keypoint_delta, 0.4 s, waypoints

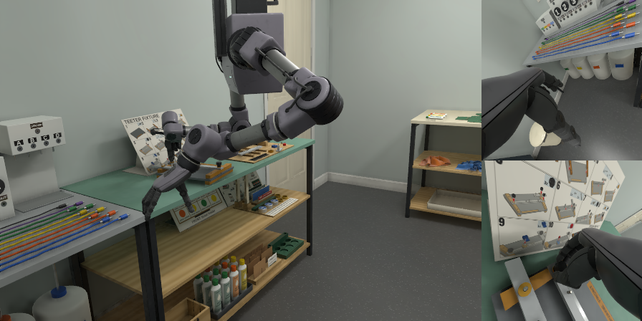R -359 464 1844, -1 100 0, -13 0 99, 21, tips 14 29 124, 22 64 125, 5 66 125, -12 43 56, -28 40 51. L -214 408 1017, 0 100 0, 99 0 17, 96, tips 15 12 123, 26 -105 124, 5 -106 125, -16 -106 122, -40 -102 103. Base. Camera 541, -1 26 97, 100 4 0

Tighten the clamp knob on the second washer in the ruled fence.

R501501499533499509471499490t500496500i500503500m500503500r500500500l500500500 L500500500 B500500500
